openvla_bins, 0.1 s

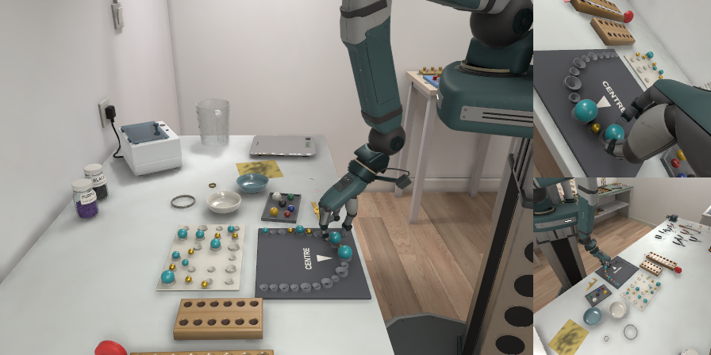R 153 125 947, 0 90 44, -94 15 -30, 11, tips 15 30 124, 16 67 126, 6 45 64. Camera 570, -1 -90 -44

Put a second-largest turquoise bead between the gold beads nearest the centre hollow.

128 128 128 128 128 128 0 128 128 128 128 128 128 128 128 128
